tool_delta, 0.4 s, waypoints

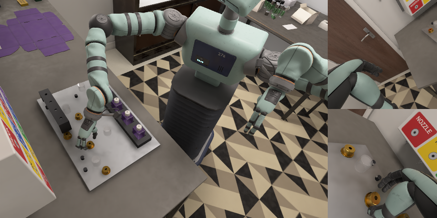R -188 742 406, 0 100 0, -51 0 -86, 40, tips 12 13 104, 20 65 105, 5 66 105. L 338 473 373, 0 100 0, 50 0 87, 81, tips 13 10 103, 18 -89 104, 3 -90 105. Base. Camera 784, 11 77 63, 99 -14 0

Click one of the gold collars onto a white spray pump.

R500499514500500500501i500500500m500501500 L499500500500499500500 B500500500
